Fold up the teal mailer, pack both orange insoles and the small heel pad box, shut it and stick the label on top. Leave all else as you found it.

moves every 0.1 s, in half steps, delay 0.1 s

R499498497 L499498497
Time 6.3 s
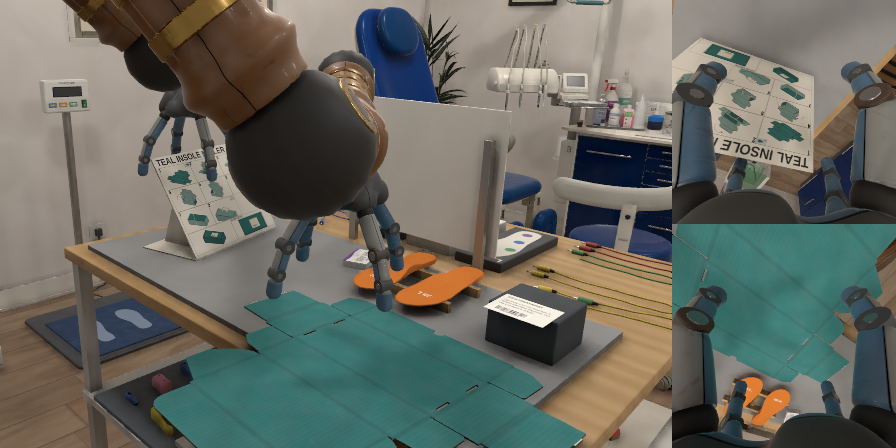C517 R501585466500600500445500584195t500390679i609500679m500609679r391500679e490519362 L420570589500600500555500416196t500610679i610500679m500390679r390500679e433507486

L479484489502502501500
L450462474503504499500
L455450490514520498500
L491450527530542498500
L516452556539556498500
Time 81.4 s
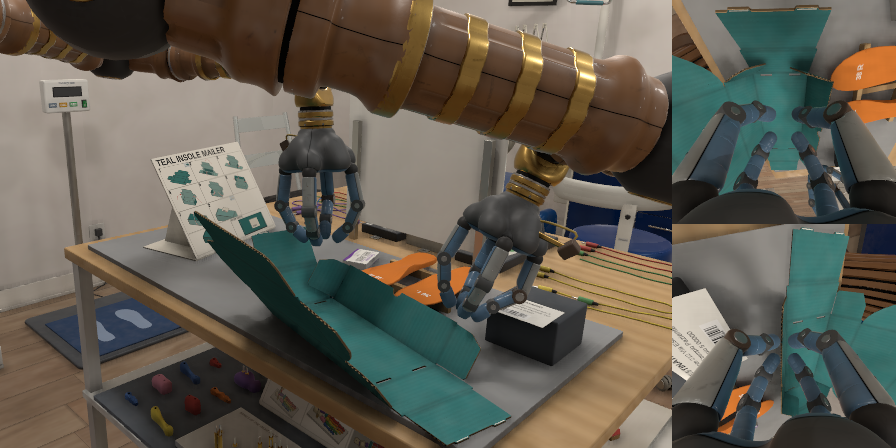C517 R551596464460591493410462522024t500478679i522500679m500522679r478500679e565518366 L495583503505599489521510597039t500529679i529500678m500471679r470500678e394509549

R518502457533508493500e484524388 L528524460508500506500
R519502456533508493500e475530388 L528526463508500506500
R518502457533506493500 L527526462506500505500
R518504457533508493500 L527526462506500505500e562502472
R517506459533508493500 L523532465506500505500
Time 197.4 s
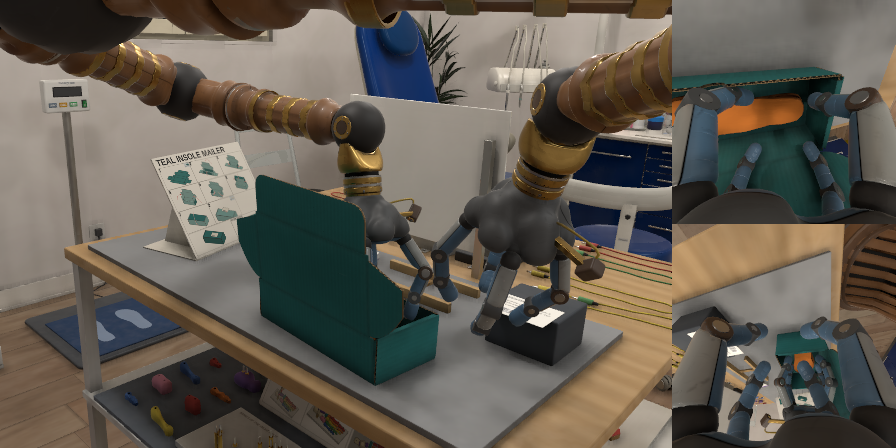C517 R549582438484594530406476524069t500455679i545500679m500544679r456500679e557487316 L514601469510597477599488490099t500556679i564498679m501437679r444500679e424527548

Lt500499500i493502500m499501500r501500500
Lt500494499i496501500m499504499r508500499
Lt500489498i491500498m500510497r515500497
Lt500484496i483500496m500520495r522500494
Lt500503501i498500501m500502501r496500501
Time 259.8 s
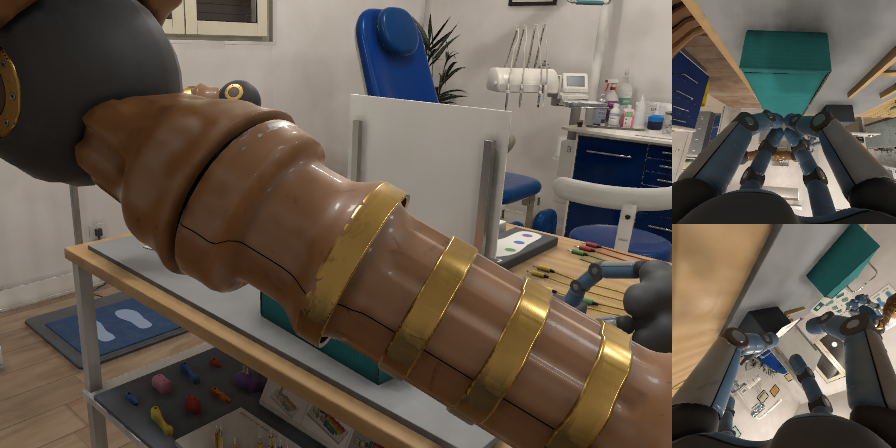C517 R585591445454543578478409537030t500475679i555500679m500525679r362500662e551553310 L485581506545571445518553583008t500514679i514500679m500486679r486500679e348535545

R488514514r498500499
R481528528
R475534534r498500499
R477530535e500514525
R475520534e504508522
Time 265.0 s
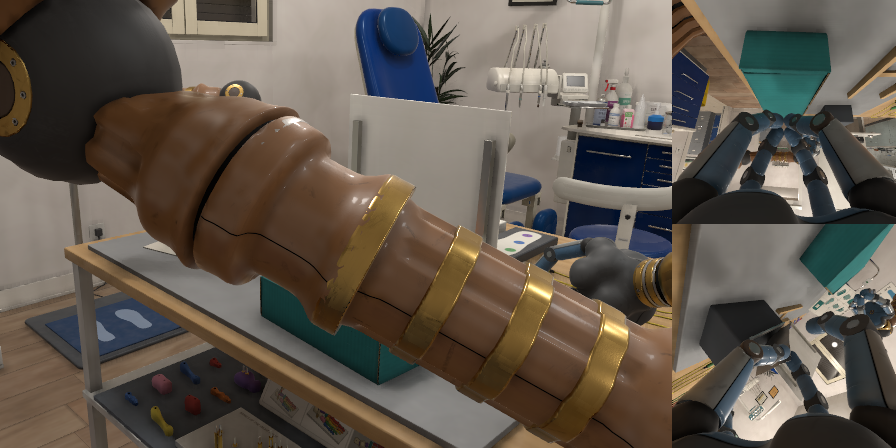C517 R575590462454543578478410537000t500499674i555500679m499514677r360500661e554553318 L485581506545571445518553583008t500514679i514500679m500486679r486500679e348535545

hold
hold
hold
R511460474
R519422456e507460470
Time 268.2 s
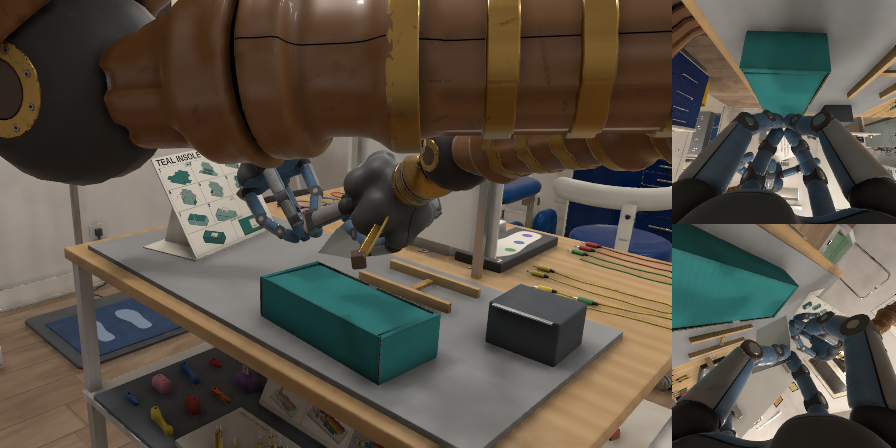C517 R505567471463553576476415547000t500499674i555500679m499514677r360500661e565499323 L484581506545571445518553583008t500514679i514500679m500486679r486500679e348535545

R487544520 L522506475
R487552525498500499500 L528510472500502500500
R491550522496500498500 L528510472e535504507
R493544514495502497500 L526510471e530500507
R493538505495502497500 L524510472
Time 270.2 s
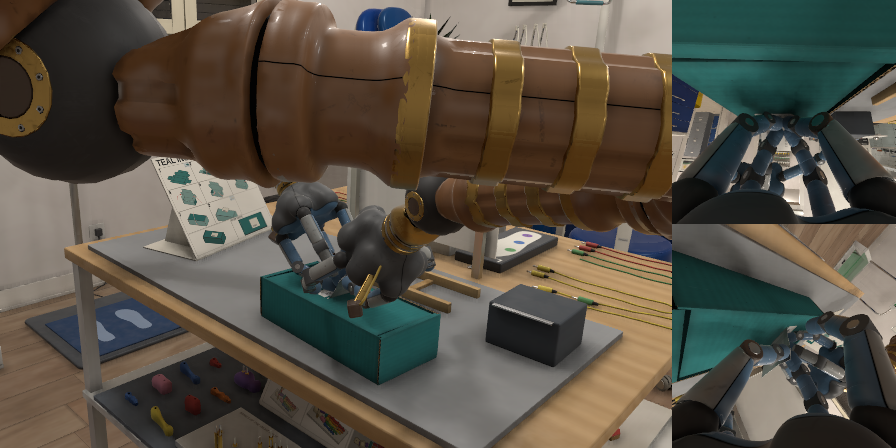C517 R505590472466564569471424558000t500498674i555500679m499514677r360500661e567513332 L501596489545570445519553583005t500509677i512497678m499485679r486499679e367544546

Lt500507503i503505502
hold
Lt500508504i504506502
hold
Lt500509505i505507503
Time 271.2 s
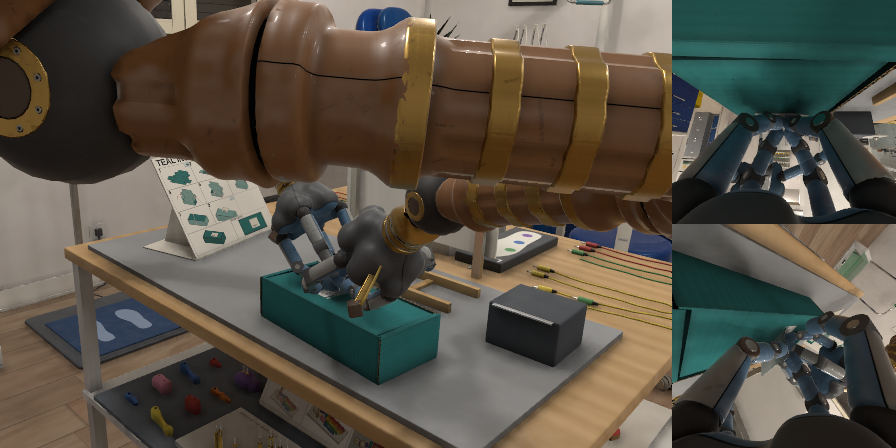C517 R505590472466564569471423558005t500492675i555500679m499517677r360500661e567512332 L501596489545570445519553583006t500511677i512499678m499485679r486499679e367544546

Rt500494501m500503500 Lt500513506
Rt500494501m500503500 Li508508503
Rt500493502m500503500 Lt500514507
Rt500492503m500503500 Li508508504
Rt500493503m500503500 Lt500515507i509508504
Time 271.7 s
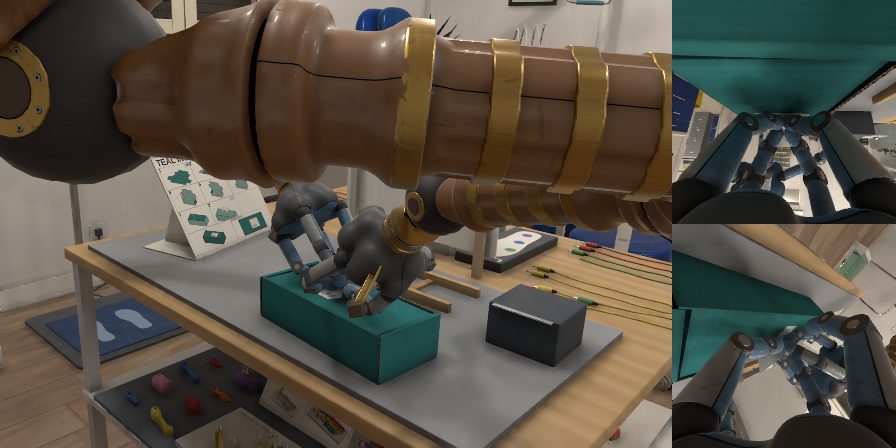C517 R505590472466564569471423558020t500482678i555500679m499521677r360500661e567512333 L501596489545570445519553583007t500511678i512499678m499485679r486500679e367544546

Rt500496503m500503500 Li509508504
Rt500502501m500503500 Lt500515507
Rm500503500 Lt500516507i509508504
Rt500506499m500503500 Li510508504
R498498499t500508498m500503500 Lt500517507
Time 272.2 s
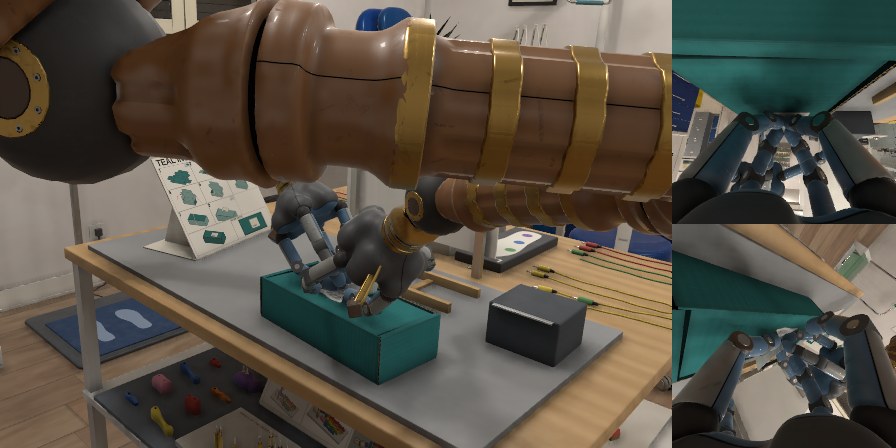C517 R505590472466564569471423558024t500482680i555500679m499525677r360500661e567512333 L501596489545570445519553583007t500512678i512500678m499485679r486500679e367544546

R499496497t500508497m500503500
R500496496t500505497m500503500 Lt500517507i510508505
R500494496t500496500m500503500 Lt500517507i511508505
R502494492t500496500m500503500
R506494485t500496500m500503500 Lt500517507
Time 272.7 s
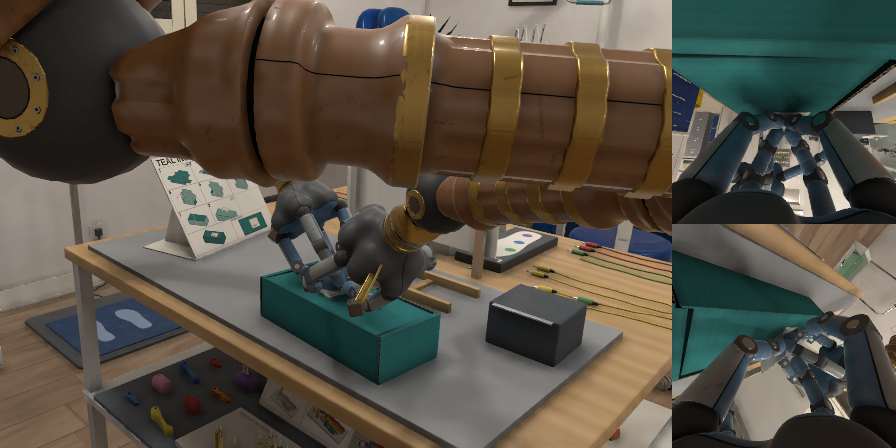C517 R506589471466564569471423558024t500485678i555500679m499529677r360500661e567511331 L501596489545570445519553583008t500513678i512501678m500485679r486500679e367544546

R507494479t500495500 Li512507505
R509494473t500498499e496474482
R512490468t500502499e495464479
R516482465e494450472 Li512507505
R519472460t500502501m500499501e489432474
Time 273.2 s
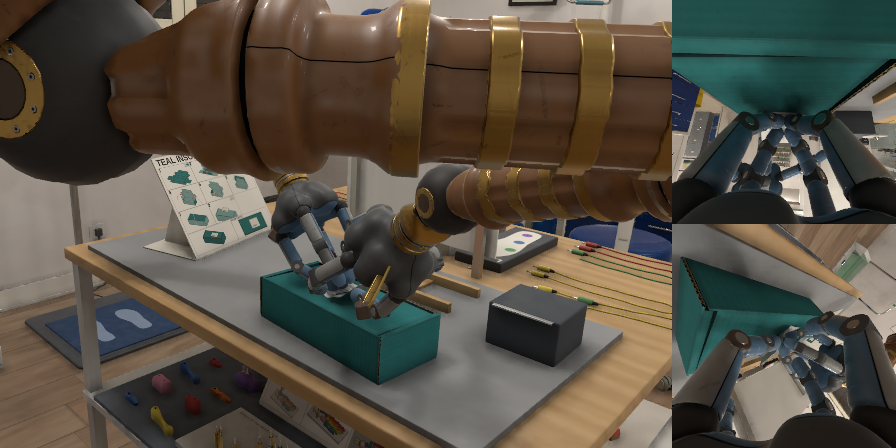C517 R509587464466564569471423558030t500481678i555500679m499531677r360500661e565504325 L501596488545570445519553583008t500513678i513501678m500485679r486500679e367544546

R520458457498500499500m501498501e485416465
R522442453495500497500 Lt500516507i513506505
R524426449489500494500t500501500m501499501
R518432457489500494500m500500501
R505464478
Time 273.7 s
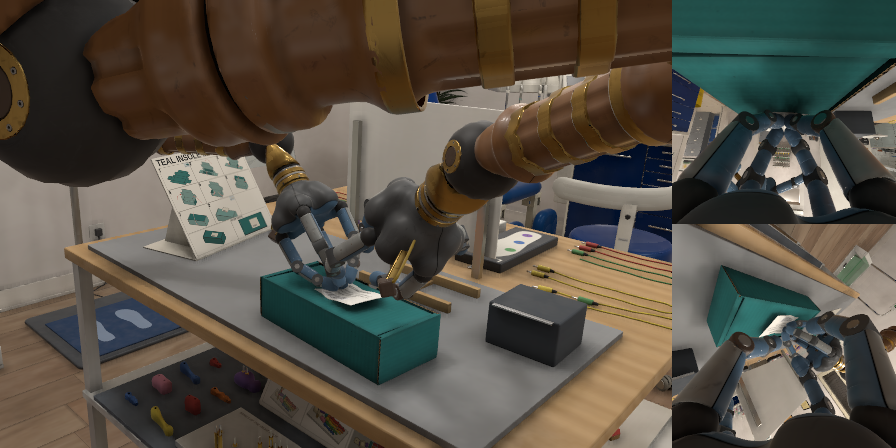C517 R515572452469569566470427562028t500482679i555500679m500530678r360500661e558482312 L501596489545570445519553583008t500513678i513501678m500485679r486500679e367544546

Re500506496 Li513506506
Lt500515507
Li514505506
hold
L498512499t500517507i516505506m500499500r498500500
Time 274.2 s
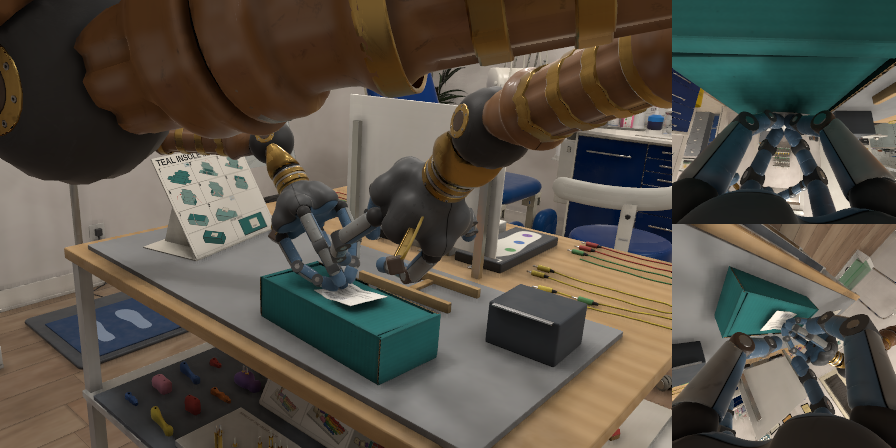C517 R515570451469570565469428562028t500483679i555500679m500530679r360500661e558482311 L501596489545570445519553583008t500513678i513500679m500485679r486500679e367544546

L499494497504500502500t500524506i523505505m500493500r493500500e511486506
L503474495506500505500t500530505i531505504m500487500r487500500e520466513
L504476493514500512500t500535503i534503501m500484500r484500500e537442519
L503486490522502518500t500525499i525501499e560418523
L504494488525502522500t500515498i516500498e574414518
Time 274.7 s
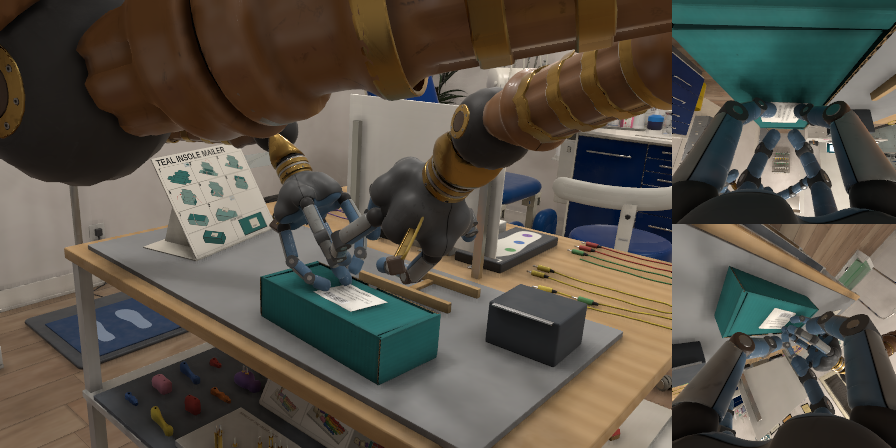C517 R515570451469570565469428562028t500483679i555500679m500530679r360500661e558483311 L502592488540577450516548586049t500541682i541504681m500473679r473500678e375531550

L506498488526502523500t500503498i507498498m500498500r498500500e585420511
L506498488528502524500t500486497i488496497m500504498r504500498e590420504
L506498488528500524500t500479496i479496496m500509496r509500496e591422498
Re503504504 L506496488526500523500t500481496i478498495m500511495r511500495e593430490
Re503502504 L505496487525502525500t500501501i503499501m500496502r496500502e595438482
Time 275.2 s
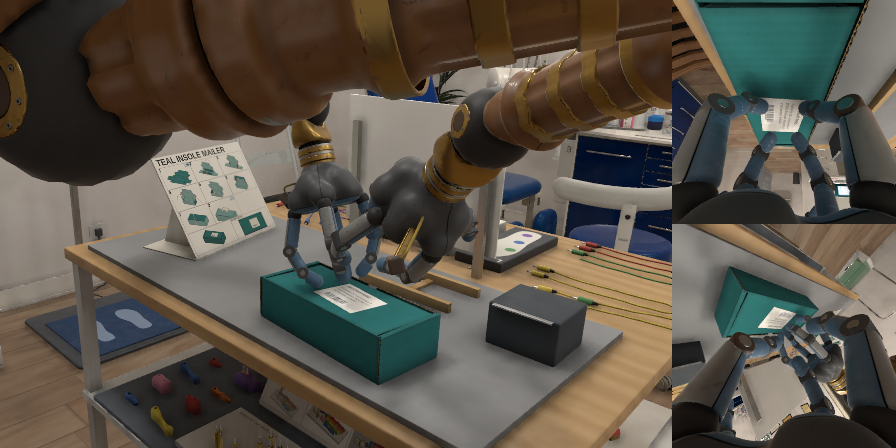C517 R515570451469570565469428562028t500483679i555500679m500530679r360500661e558482311 L503592486519595473508525596036t500531677i533500676m500476676r476500675e397510550

L506498489525502525500t500502502i504500502e599442475
L506502489526502523500t500501502i502500503
L505504491526502520500i498500501
L503506490520500517500i497500501
L501514494512500511500t500501500i499500500
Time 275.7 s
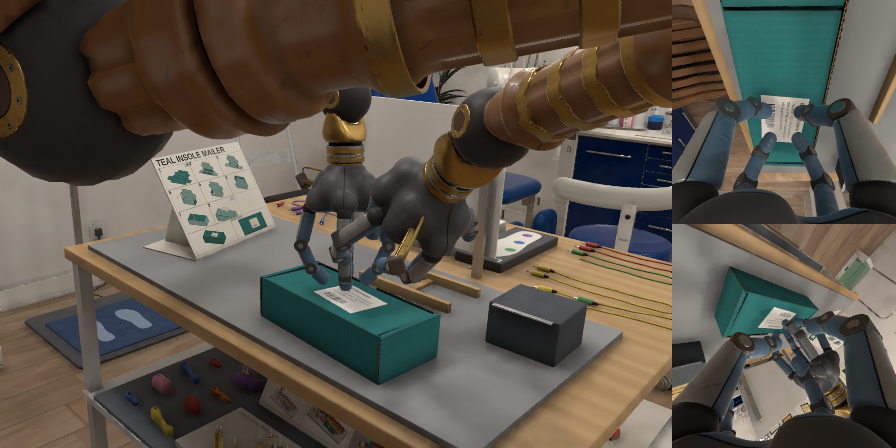C517 R515570451469570565469428562028t500483679i555500679m500530679r360500661e558482311 L505593484499600495506505600043t500532678i535500679m500469679r469500679e420498543

L499520497t500500501i496500500
L496524500i497500500
L496524500t500499500e505510498
L498516499e505506498
Lr499501500
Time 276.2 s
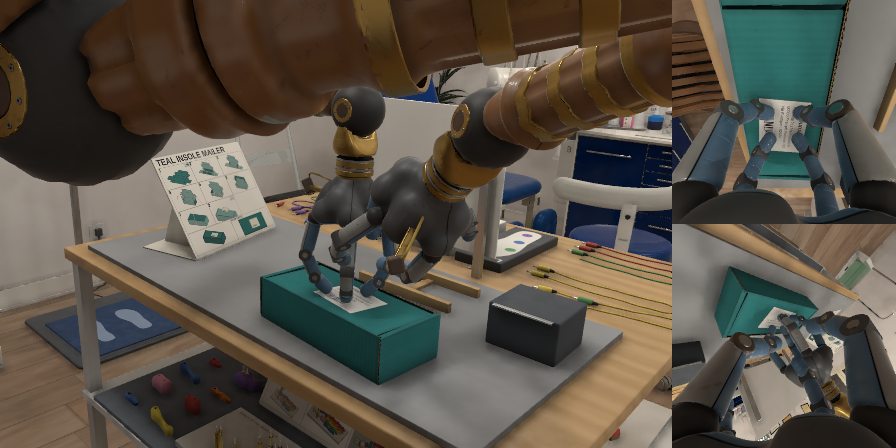C517 R515570451469570565469428562028t500483679i555500679m500530679r360500661e558482311 L505597483497600498506502600043t500532679i532500679m500469679r469500679e423499541

L503516495m501499500
L506514489
L509514487i499499501m500498501r498500501
L510514485i499498501
L511512483t500501501m499496502r497499502
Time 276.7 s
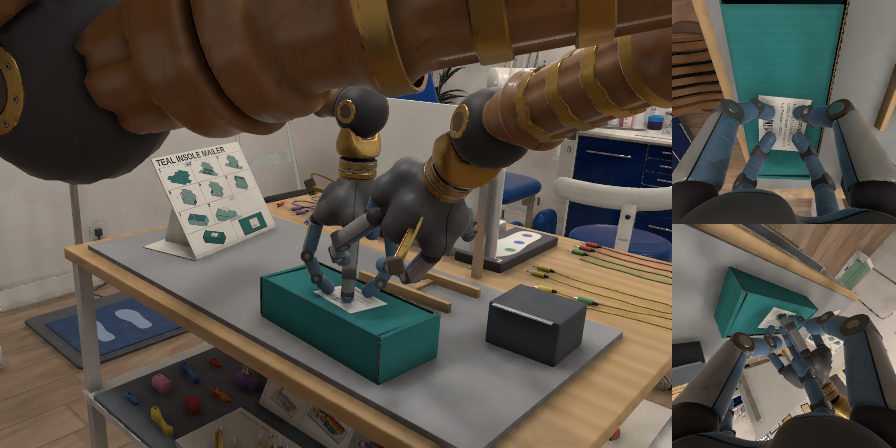C517 R515570451469570565469428562028t500483679i555500679m500530679r360500661e558482311 L506597482496600498506502600041t500531678i532502678m501470678r470501678e426499540

L509512482i499497501r496499502
Li500497501m498495502
Li501497501r495499502
Lm498495502r495498502
Li502497501m498495502
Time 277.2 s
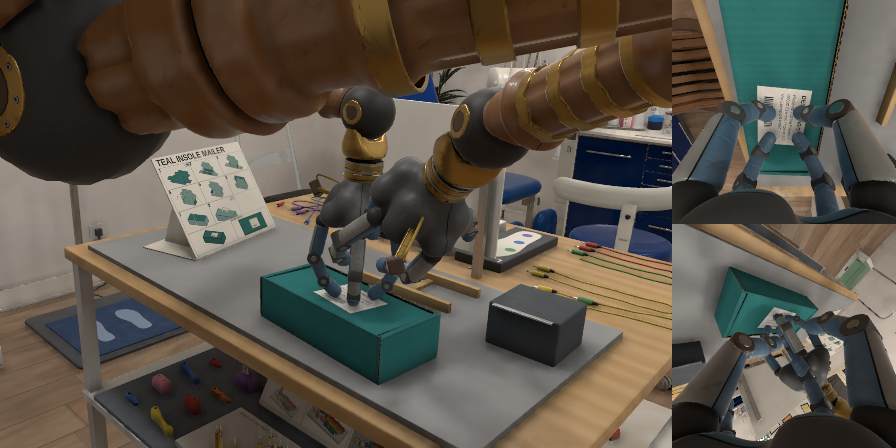C517 R515570451469570565469428562028t500483679i555500679m500530679r360500661e558482311 L508597480497600499506502600042t500532679i530501678m501470678r470500678e428499539

R498498499t500490501i498500500m500510500r522500514 L498510495t500503501i505497501m498492502r492498502
R501488489t500478500i492500500r538500518 L497480496t500510501i512497501m498485502r485498502
R505478478i488500500r539500516 L494444499t500517501i519498501m498478502r478499502e487468502
R505470469t500487499i488500500r527500507 L475424514t500518500i518501500m500482500r482500500
R503470468i495500500m500501500r517500502e484510458 L452430527t500514499i515502500m501487499r487501499
R503472472i495500500r513500500e486510459 L438444540m501494499r494501499
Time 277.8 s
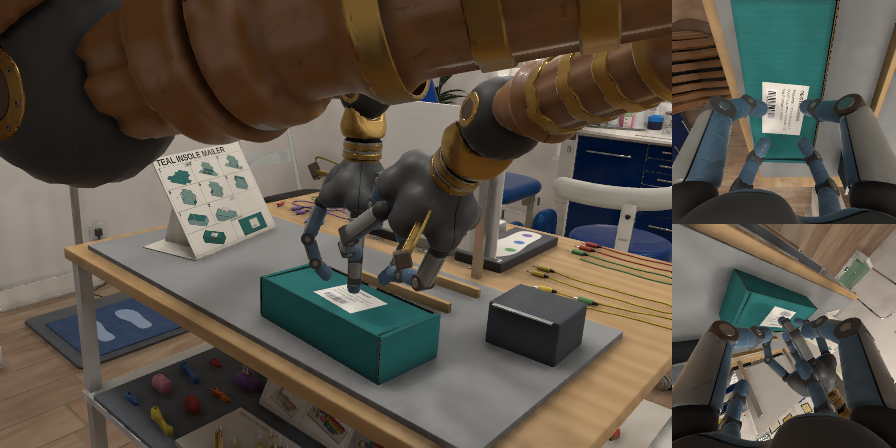C517 R517565446469570565469428562059t500461679i543500679m500540679r402500679e554482302 L505585482497600498506502600082t500550680i548499679m499449680r449499680e420491542

R502472474r512500500e485514465 L436452545r498501499
R505474473r512500500e484514462 L436454545
R506474471r513500500e482510466 L435454543
R506472471r513500500e482512466 L436452541
R506474471r512500500e483514468 L435454543
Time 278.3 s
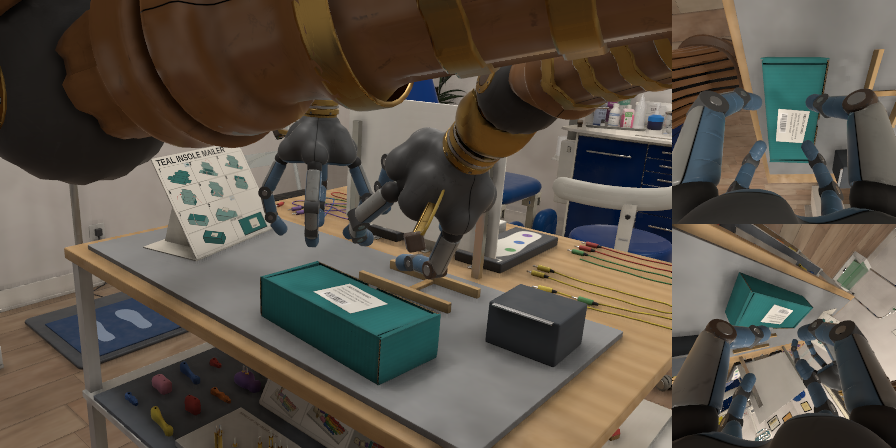C517 R519557437469570565469428562060t500460679i540500679m500540679r423500679e548484290 L486571495498600498506503600091t500555679i555500679m499445679r445500679e398483547

R503482481r512500500e490510481 L435454543
Rr512500500e500508500 L438456542
Rr512500500 L459474526
Rr512500500 L485490510
Rr512500500
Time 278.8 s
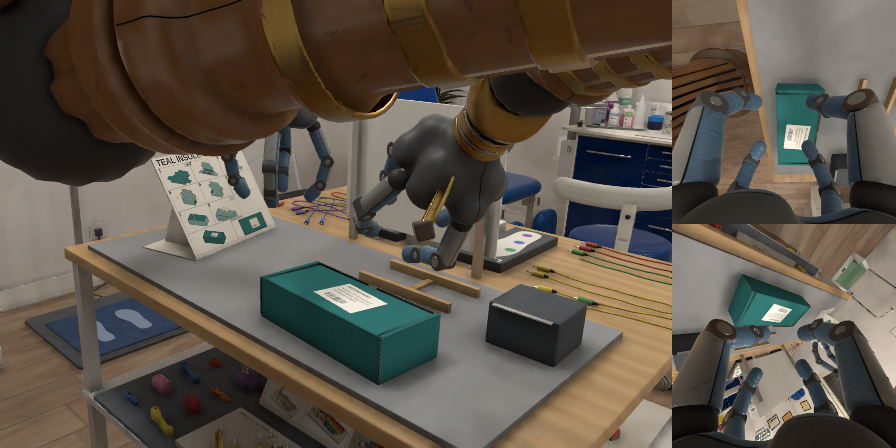C517 R519555435469570565469428562060t500460679i540500679m500540679r439500679e546485287 L474562503498600497506503600091t500555679i555500679m500445679r445500679e381478548

Rr512500500
Rr512500500
Rr512500500
Rt500502499i497500499m500497499r501500499
Rt500503499i495500498m500495498r500500499
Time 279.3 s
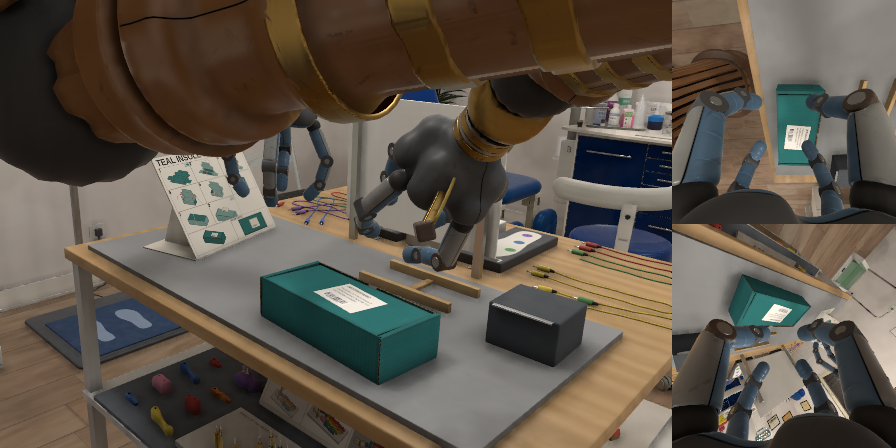C517 R520555435469570565469428562059t500461679i539500679m500539679r457500679e546485287 L474562503497600497506503600091t500555679i555500679m499445679r445500679e382478548

hold
hold
Rt500501500i499500500m500499500
hold
hold
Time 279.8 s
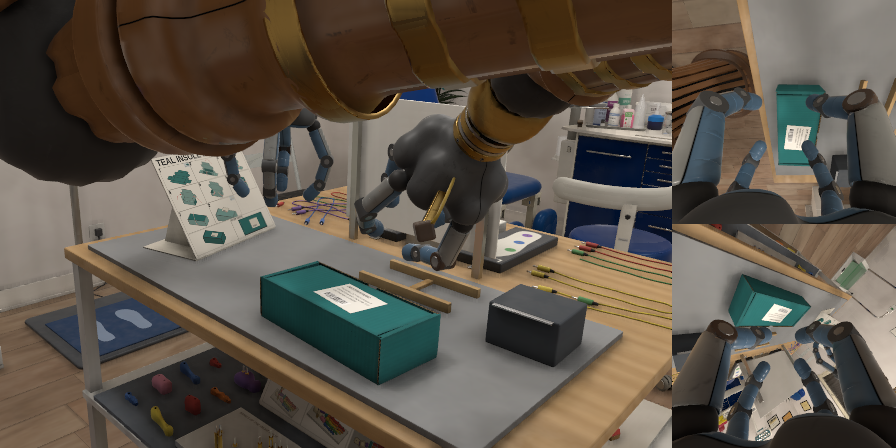C517 R520555435469570565469428562052t500463678i535500677m500535677r455500678e546485287 L474562503497600497506503600091t500555679i555500679m499445679r445500679e382478548

hold
hold
hold
hold
hold
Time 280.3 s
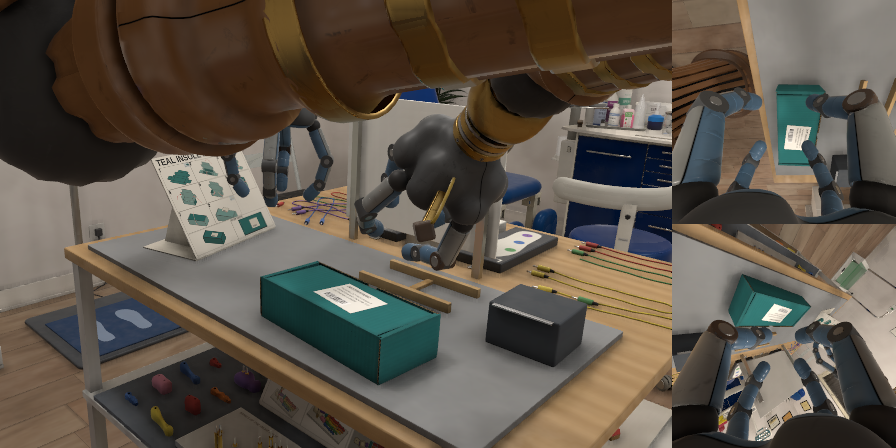C517 R520555435469570565469428562052t500464678i535500677m500535677r455500678e546485287 L474562503497600497506503600091t500555679i555500679m499445679r445500679e382478548

done
